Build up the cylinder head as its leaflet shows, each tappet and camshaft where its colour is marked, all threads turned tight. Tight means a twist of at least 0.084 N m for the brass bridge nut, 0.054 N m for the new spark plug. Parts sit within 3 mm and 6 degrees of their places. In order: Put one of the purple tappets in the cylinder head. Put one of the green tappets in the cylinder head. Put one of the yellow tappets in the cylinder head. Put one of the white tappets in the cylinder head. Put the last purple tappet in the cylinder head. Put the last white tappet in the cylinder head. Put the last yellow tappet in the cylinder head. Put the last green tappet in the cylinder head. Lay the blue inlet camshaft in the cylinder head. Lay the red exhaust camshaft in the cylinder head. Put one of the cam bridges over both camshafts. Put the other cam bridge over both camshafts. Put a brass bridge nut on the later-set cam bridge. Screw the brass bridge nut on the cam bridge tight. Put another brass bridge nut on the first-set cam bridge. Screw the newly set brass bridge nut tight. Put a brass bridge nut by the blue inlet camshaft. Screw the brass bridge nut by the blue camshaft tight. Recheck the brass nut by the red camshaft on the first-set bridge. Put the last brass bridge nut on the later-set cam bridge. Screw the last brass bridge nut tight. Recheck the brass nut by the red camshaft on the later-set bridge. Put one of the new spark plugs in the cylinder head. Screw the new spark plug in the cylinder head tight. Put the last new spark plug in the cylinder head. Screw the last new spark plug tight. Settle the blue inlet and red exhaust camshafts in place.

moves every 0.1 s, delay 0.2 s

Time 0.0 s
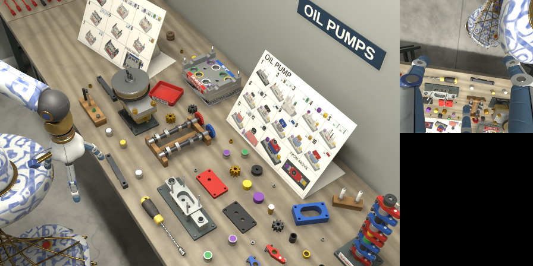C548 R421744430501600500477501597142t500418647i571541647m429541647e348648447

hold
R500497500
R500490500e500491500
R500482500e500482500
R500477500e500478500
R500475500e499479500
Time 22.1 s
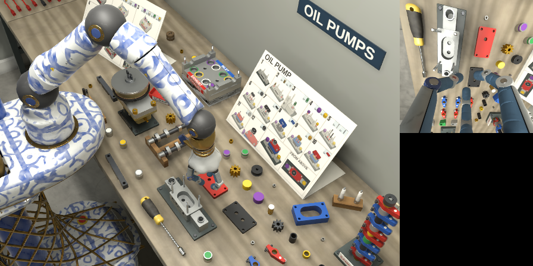C548 R509769439508600504596491526027t500485646i521512646m478513647e449656469

R499520444500491499500
R499523450500493499500
R499524458499495499500
R499523472
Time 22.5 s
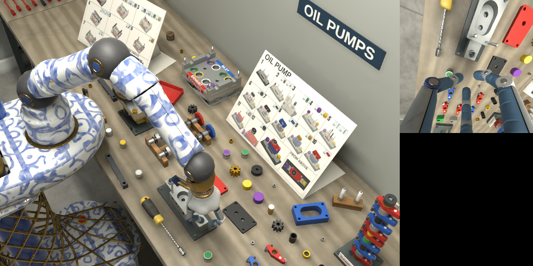C548 R509777412509599506590490543027t500485646i521512646m478513647e452667451

R500520486
R500513494
R500507498
hold
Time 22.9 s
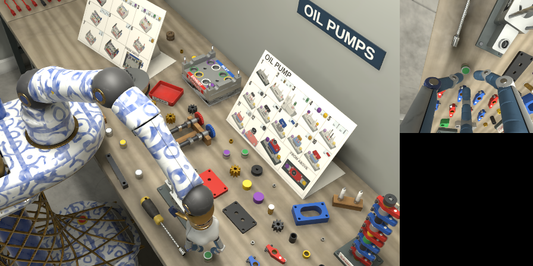C548 R508787399509599506587489547027t500485646i521512646m478513647e454677441

hold
hold
hold
R500500500500499500500
hold
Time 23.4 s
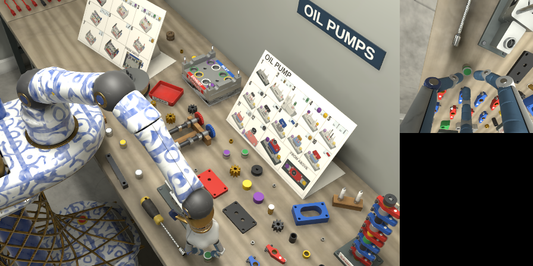C548 R508789398509599505587489547027t500485646i521512646m478513647e454678441

R500500500500500500500
hold
Rt500492500i499499500m502499500
R500504500t500487500i503502500m497501500
R500508500
R499510500e504506501
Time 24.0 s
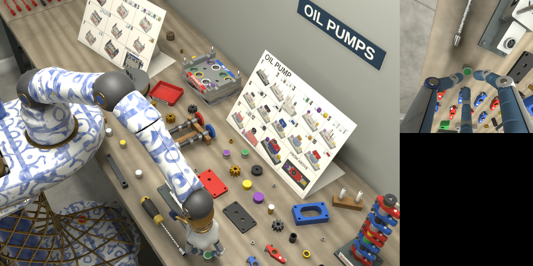C548 R508789398509599505587489548028t500483646i521512646m479512647e454679441

R499511500
R500511500
R500512500
R500513500
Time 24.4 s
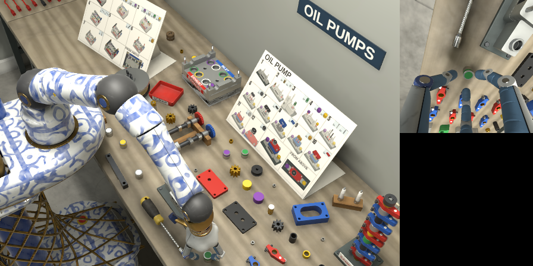C548 R508793398509599505587489548039t500472646i524514647m476513647e456681441

R500512500
R500508500
R500504500
R500502500
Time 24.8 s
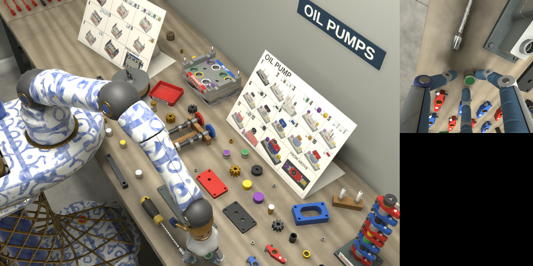C548 R508799398509599505587489548040t500472646i524514647m476514647e457685439

hold
hold
hold
hold
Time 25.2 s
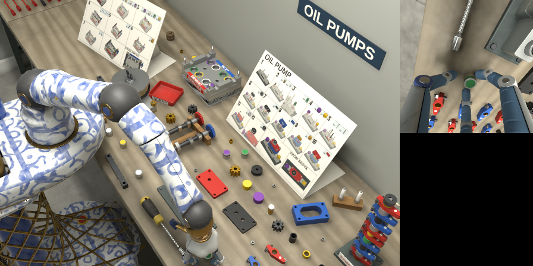C548 R508800398509599505587489548040t500472646i524514647m476514647e457686439

Rt500506502i494497500m507497500
hold
Rt500506502i494496500m507496499
Rt500509500i496497500
Rt500510499i494497500m505497499
Rt500511498i493497499m507497499
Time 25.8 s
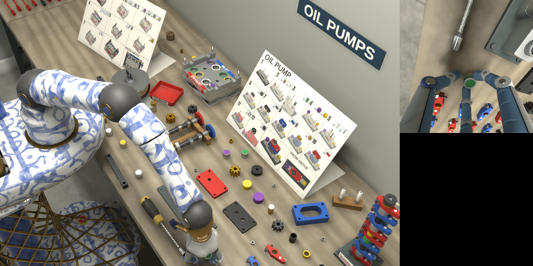C548 R508800398509599505587489548028t500478649i520511647m481511647e457686439

Ri491497499m509497499
Ri490497497m510498498
Rt500506498i488497495m512498496
Rt500508497i489498495m511499495
hold
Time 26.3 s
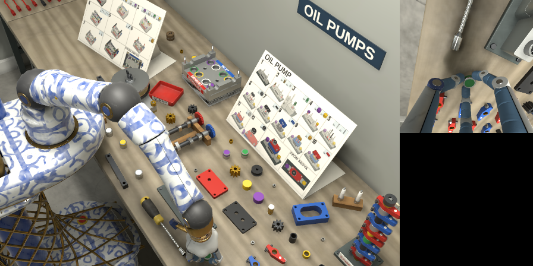C548 R508800398509599505587489548020t500487648i518510648m482509648e457686439

hold
R500493500t500501499i497498498m502498498
R500484501t500501499i496496497m503496497
R501474507i495495497m504495497
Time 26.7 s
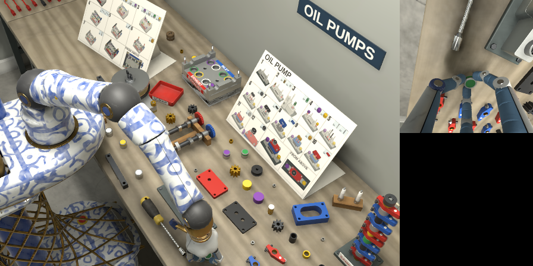C548 R508800398509599505587489548019t500490647i519512648m482512648e457686439

R503466515500499500500t500503498i493494496m507494496
R507463529500496500500t500505497i491494495m509494496
R509465541500494501500t500507497i489494495m510496497
R510471550500493501500
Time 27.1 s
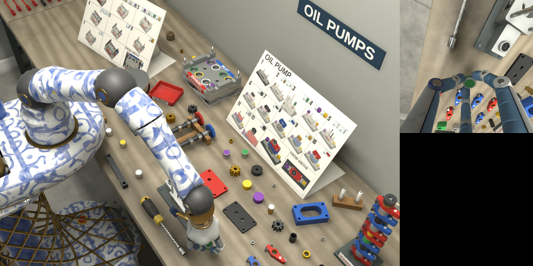C548 R509787403510599505586489549020t500488647i519510647m481509646e455677443

R509476554500491501500
R508481556499489501500t500503500i497500501m503501500
R507484557499488501500t500504499i495501500m505501499
R506486558500486501500t500505498i493500499m507501498
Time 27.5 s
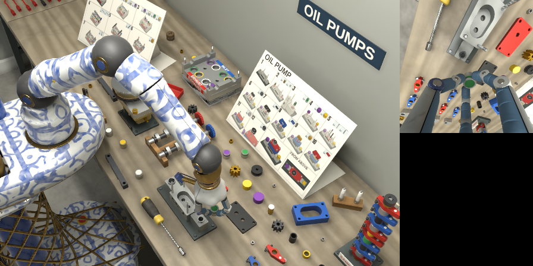C548 R513775425508600505580490560019t500489647i519510647m482509647e453665456

R505488558500484501500t500506498i490498497m508500497
R504490558500483501500t500506497i488496495m510497495
R503491558500483501500i488495495m510495495
R502492559500482501500
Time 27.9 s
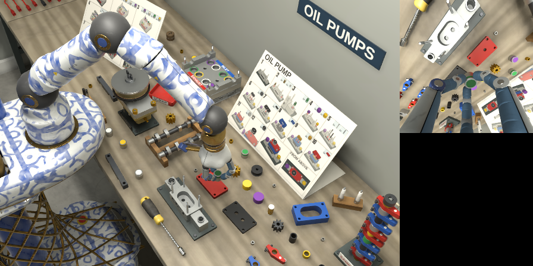C548 R516769451506600506564492576019t500491647i519512648m482512648e451658469

R501493559500481501500
R500494559500481501500t500499500i497496498m502497499
R499495559500480501500t500498500i496494497m503495499e499500525
R498496559501480501500t500498500i495493496m505494498
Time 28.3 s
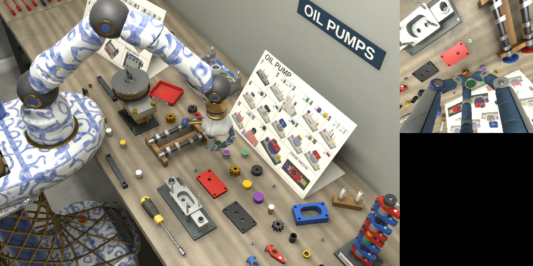C548 R517766478503600506541493591019t500491647i519512648m482511647e449655479

R497496559501481501500i493494496m508494498
R496497558501481500500t500503499i491495496m510496497
R495498559501480500500t500507497i489497495m511498496
R494499559501481501500
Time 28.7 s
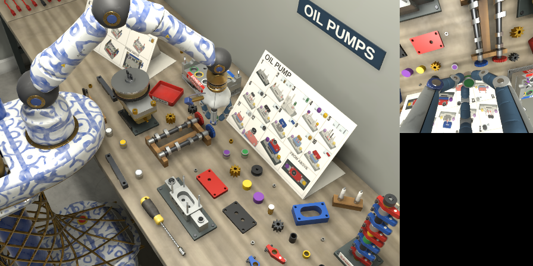C548 R516764504500600507511493599020t500486648i519508647m482508647e449655490

R494499559501482501500
R493500558501482500500t500503499i497502500m502501499
R491501558502483500500t500505499i495502500m503502498
R490502558502485500500t500506499i492502500m503502498
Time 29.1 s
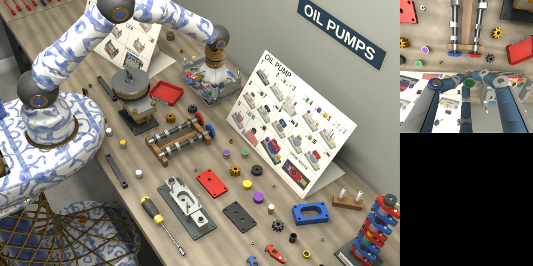C548 R513764531497600507482492598019t500488647i519509647m482509647e450659500

R490503558502486500500t500507498i490500498m505501497
R488505558501487500500i489497497m507499497
R487506558501488500500t500504498i489493495m510496496
R485508557502491500500
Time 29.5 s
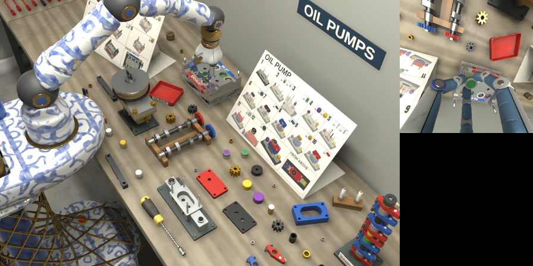C548 R509765557494600508460491591020t500492647i518514648m480512647e451665510

R485511555502493500500
R486515548501494500500
R487518540501496500500
R490517527
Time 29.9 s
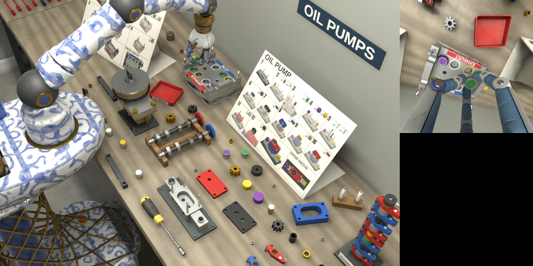C548 R502770582493599508448489585019t500492647i518512648m481512647e451675524

R494515515
R498511507
R500507501
hold
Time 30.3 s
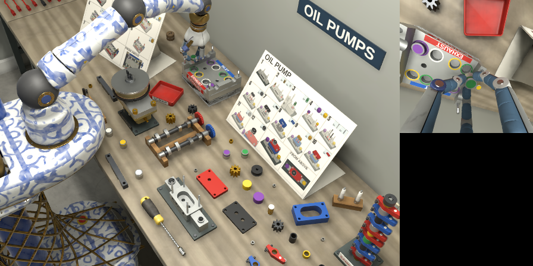C548 R498777593492599508446489583019t500491647i518512648m481512647e451685532

R500500500
hold
hold
hold
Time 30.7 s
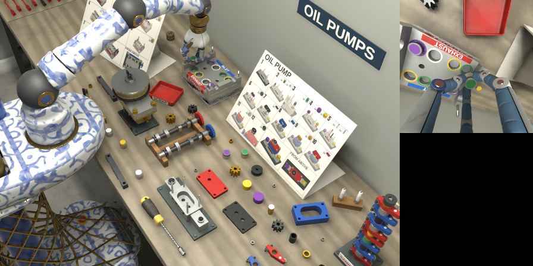C548 R498778593493599509446489583019t500491647i518512648m481512647e451686533

R502503500497499501500
R502507500495499502500
R501513500
R500516500
R500515500
